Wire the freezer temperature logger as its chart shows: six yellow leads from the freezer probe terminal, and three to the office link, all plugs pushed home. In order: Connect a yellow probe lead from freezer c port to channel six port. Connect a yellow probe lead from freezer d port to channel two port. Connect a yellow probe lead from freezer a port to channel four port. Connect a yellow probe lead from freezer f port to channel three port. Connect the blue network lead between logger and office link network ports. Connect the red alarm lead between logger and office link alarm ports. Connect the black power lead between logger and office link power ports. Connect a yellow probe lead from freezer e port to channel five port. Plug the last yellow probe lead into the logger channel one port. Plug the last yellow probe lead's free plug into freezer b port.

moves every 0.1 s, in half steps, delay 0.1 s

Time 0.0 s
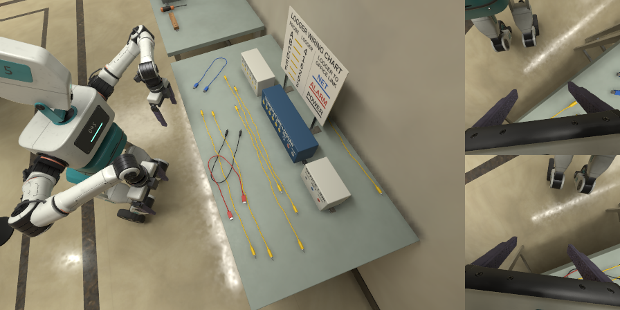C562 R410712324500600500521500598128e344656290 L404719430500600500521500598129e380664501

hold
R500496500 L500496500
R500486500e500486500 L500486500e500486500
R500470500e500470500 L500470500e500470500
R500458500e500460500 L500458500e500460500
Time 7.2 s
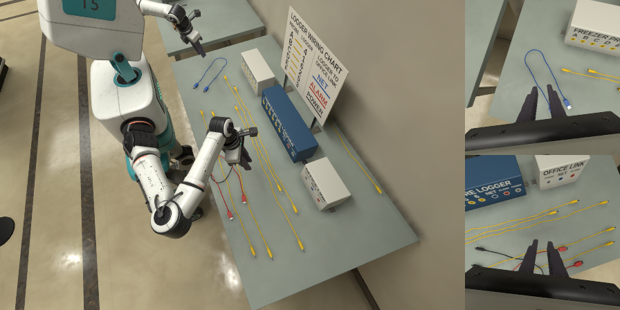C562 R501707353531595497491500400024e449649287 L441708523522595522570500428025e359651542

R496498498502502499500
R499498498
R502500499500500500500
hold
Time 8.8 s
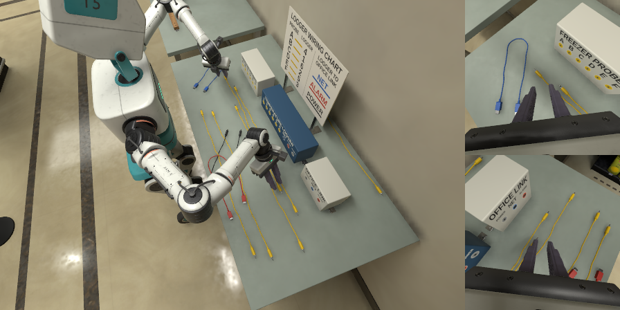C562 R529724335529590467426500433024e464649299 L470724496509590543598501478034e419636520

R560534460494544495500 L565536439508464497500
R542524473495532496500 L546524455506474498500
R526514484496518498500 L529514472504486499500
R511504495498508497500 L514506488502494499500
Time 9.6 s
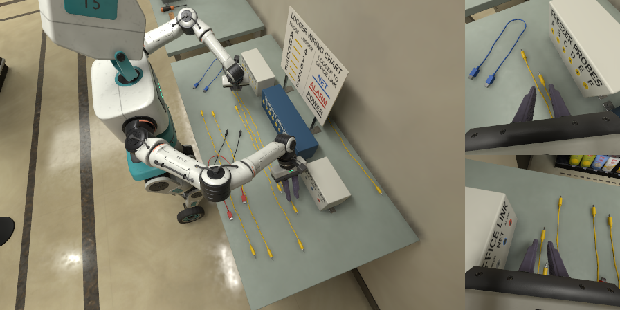C562 R544733326519586453407500464024e475652312 L485733481496586550600500508034e439646497

R503504493501494502500 L499502513
R507506485500488500500 L500506527
R512514472500478500500 L499512550
R517522461500470500500 L499518567500498500500
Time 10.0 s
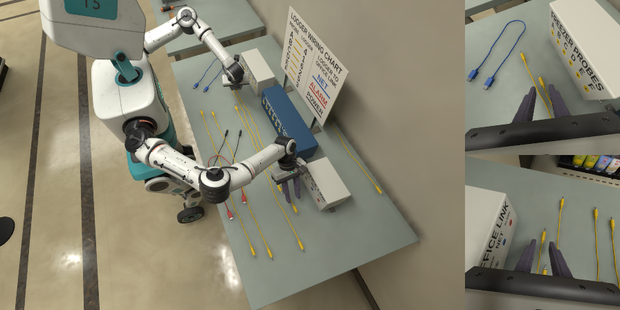C562 R544734324520587454409500459033e474652311 L485734484496586550600500507034e438646499

R514530468500474500500e481522469 L500526562
R509534481500484500500 L500534544
R505532489 L498534526
R502522496499498498500 L500528510
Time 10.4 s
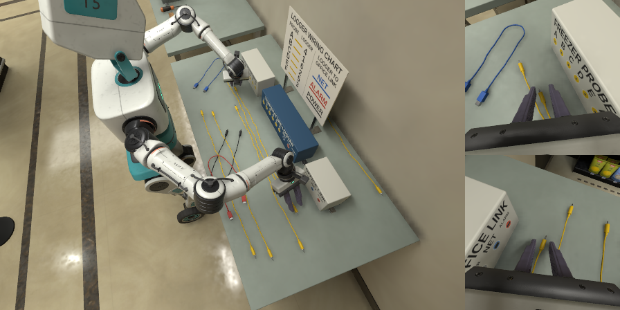C562 R547740318528587459417500444033e470656305 L485739497496586550600500508034e435649506

R500512500 L500516500
L499508498
L493502497
L487500495
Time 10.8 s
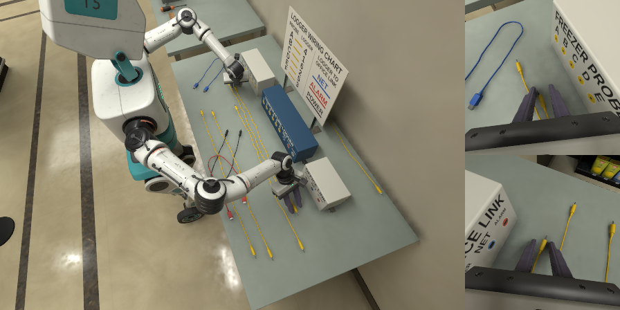C562 R547743317529586458418500443033e471657305 L485743498496586550600500508034e435651506

L487500495
L493500493
L502500482
L512500469
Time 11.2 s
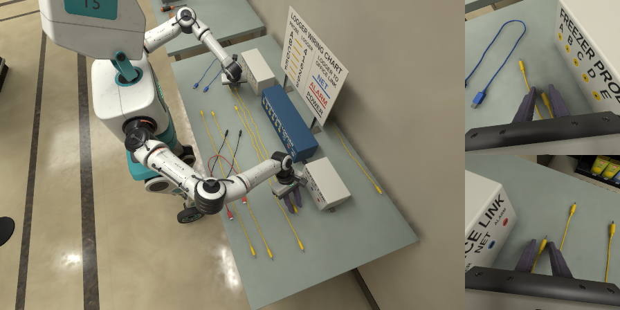C562 R547743317529586458418500443033e470657305 L483743497496586550600500508034e435651507

R500502500 L512500472
R501504502 L506500484
L503502493
L502502499
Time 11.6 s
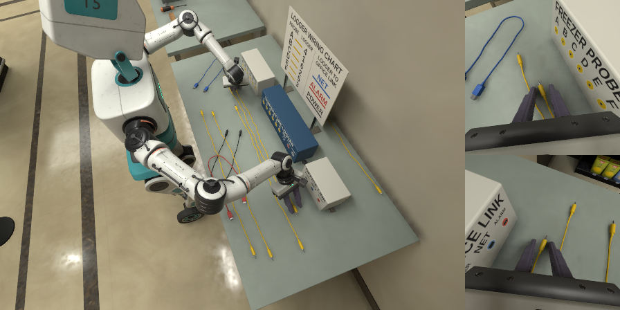C562 R547743317529586458418500443033e471657305 L485743491496586550600500508034e437652503

hold
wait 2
R500500500500500500467 L500500500500500500467
hold
hold
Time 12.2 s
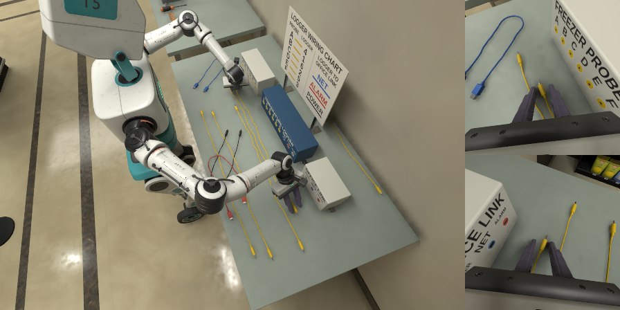C562 R547743317529586458418500443033e471657305 L485743491496586550600500508033e437652502

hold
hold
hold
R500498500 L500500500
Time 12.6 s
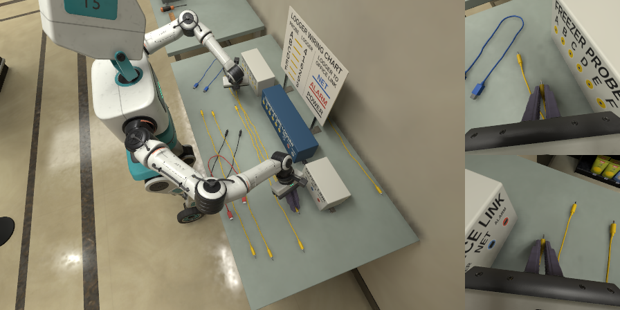C562 R547743317529586459418500443011e471657305 L485743491496586550600500508012e437652502

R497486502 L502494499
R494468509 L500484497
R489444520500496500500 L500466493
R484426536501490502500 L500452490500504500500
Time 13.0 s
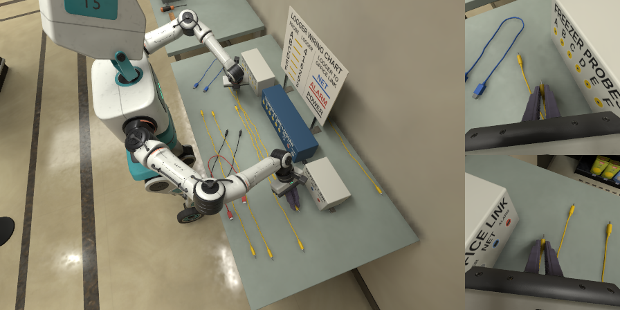C562 R547738319529586459418500443012e470656304 L485741491496586550600500508012e437651502

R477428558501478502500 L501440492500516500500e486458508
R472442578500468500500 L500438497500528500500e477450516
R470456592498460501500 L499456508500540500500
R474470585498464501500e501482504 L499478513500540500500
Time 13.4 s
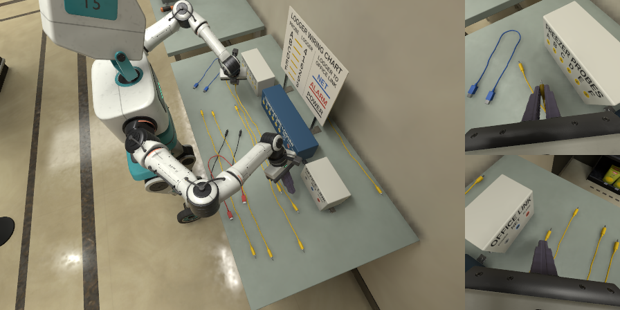C562 R541724333536586465430501428000e467652302 L485728489504586550600499493012e434642504

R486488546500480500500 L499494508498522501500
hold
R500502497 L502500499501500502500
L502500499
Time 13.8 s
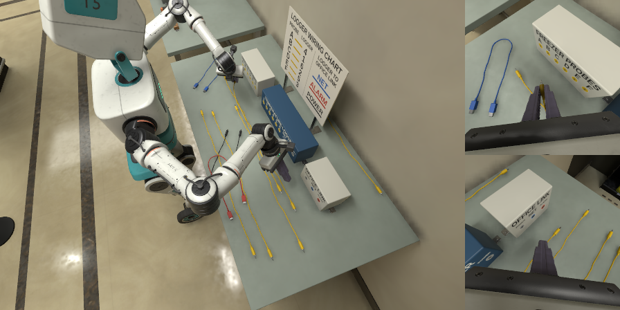C562 R539721341541586470441500420000e467650302 L485727491511587548598500478012e430639509

hold
R500500500500500500533
R500506493500506500500
R502516482500514500500
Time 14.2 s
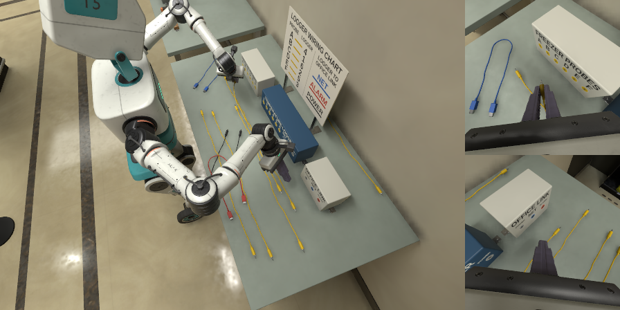C562 R539721341540586470441500420000e467650302 L485727491511587549598500478012e430639508

R505532465500526500500
R506548449500538500500
R506548449500538500500
R503536463500530500500
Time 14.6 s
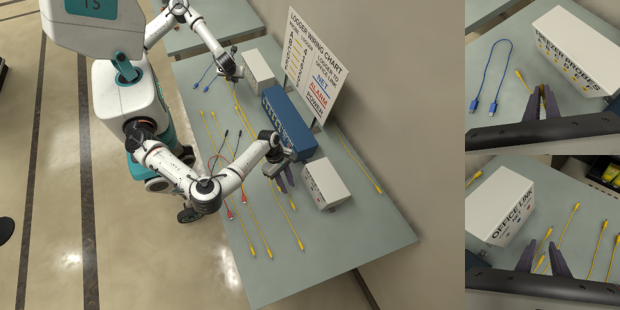C562 R540729333533587462424500435033e469652304 L485727491511587549598500478012e430639508

R501520480500518500500
R501506492
hold
hold
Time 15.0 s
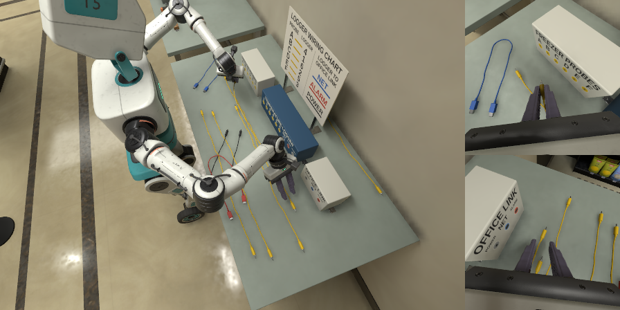C562 R540733329528587459417500444033e470654305 L485727491511587549598500478012e430639508

R502500499
R508506487
R516514474
R523528464
R528538463
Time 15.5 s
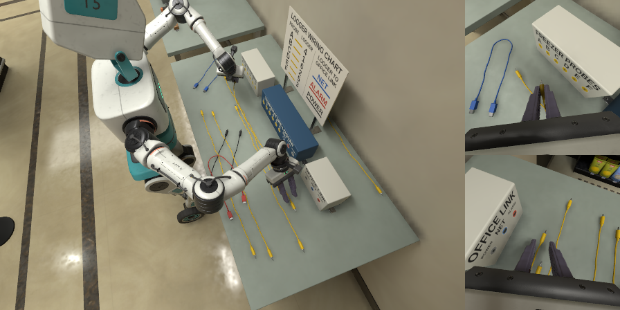C562 R543735325528587459417500444033e470655305 L485727491511587549598500478012e430639508

R517538476
R507532493
R500520500
R500510500500498500467
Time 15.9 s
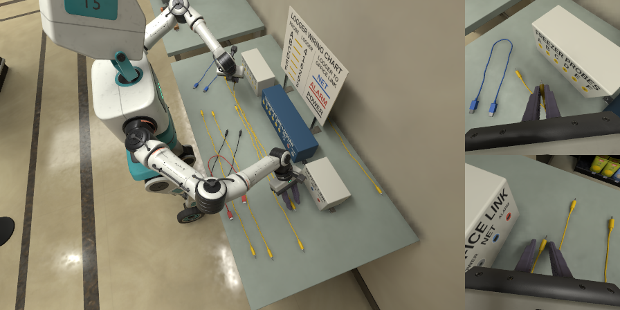C562 R546743321528587459417500444033e471658305 L485727491511587549598500478012e430639508

hold
R500500500500500500500
hold
hold
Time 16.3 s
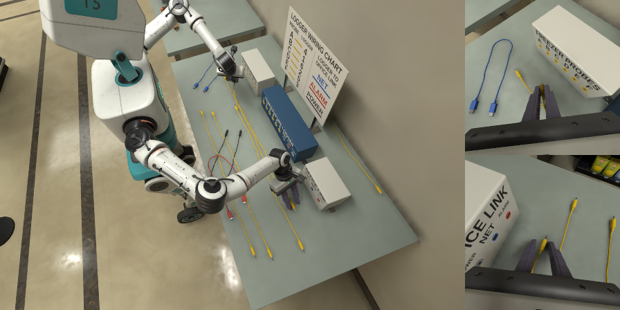C562 R546743321528587459418500443021e471658305 L485727491511587549598500478012e430639508

hold
R500498500
R497484502e500490500 L500500500500504500500
R493464510e495478496 L500498503500508500500
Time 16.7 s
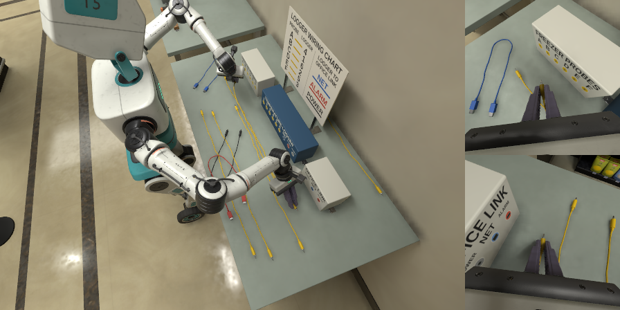C562 R546743321528587459417500444011e471658305 L485727491511587549598500478012e430639508

R487438526500494500500 L500496507500514500500
R482422544500486500500 L500496510500522500500
R475424569500474500500 L498496511500530500500
R470440590500462500500 L498496514500536500500
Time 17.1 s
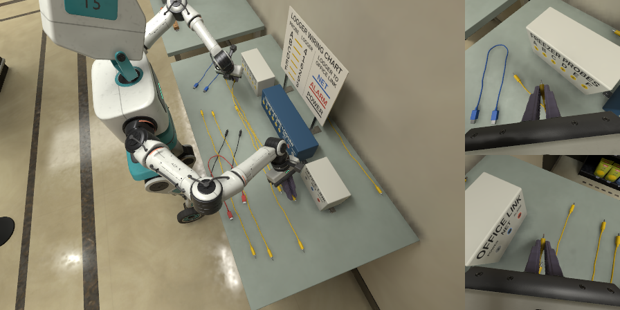C562 R542729328532587461422500437011e469653304 L485726493517586547594501465012e428638511

R470456602500452500500 L498494518500542500500
R467466609501448502500e502482506 L498494518500544500500
R465474613500448503500e508480514 L498494518500544500500
R466480615500446500500e511484519 L500494517500544500500
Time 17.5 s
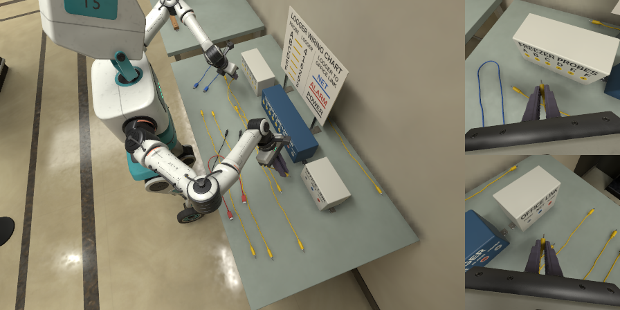C562 R535719351543586475450500414011e468649303 L485725496531586540578501437012e419637520

R466490615500446500500e515486524 L500496517498544501500
R466496615501446502500 L500494517497544500500
R466506615501446502500 L504500519499542498500
R468516614503446500500 L509508520500540500500
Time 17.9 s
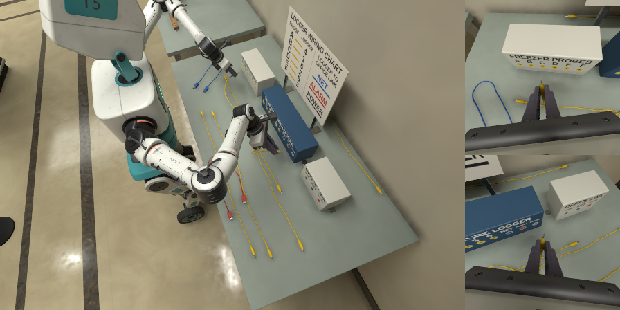C562 R529717373549586491483499401011e472646309 L484724499541587528556500417012e407637530

R471522611503446500500e522500538 L519520521500530500500e473532524
R475530606500450500500e524500544 L525528519500520500500e493534515
R495542587500462500500e526510548 L526530516500510500500
R518552563501476502500 L524526510
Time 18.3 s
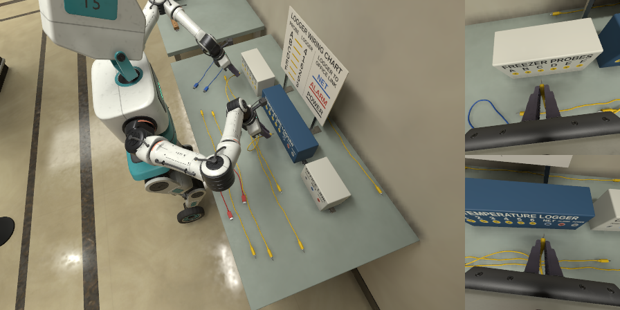C562 R522723400548587512526499404011e477646318 L489729504547587517535500406012e401643535

R528546536503488500500 L518520504
R526534516 L510512503502500499500
R515518504 L504504502
hold
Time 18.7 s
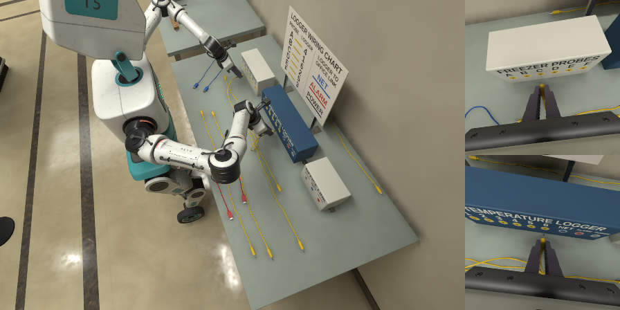C562 R527732407547587517534500406011e481650325 L492733505547587517534500406012e404646534

R502500499
hold
R502500499
R508500501 L508500501500502500500
R515500504 L517498503
